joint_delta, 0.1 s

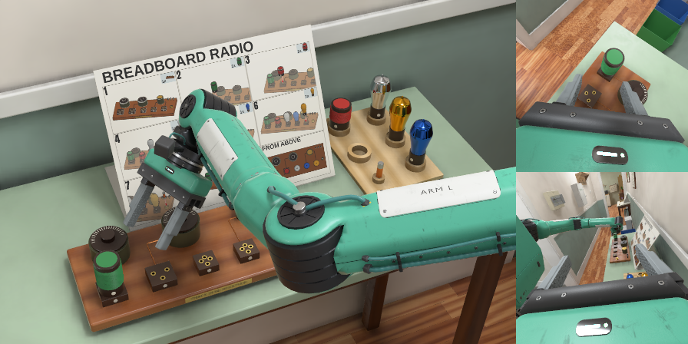R joints 27 37 8 119 -60 79 -29, 480 -225 461, 9 99 -7, 99 -9 -9, 110. L joints 64 54 -75 72 -142 102 118, 627 617 142, -14 69 -71, 98 20 1, 66. Torso joints 726. Camera -190 1024 1082, 59 -45 -67, -60 -80 1

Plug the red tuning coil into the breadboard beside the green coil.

R500500500500500500500500 L493514488603483505491500
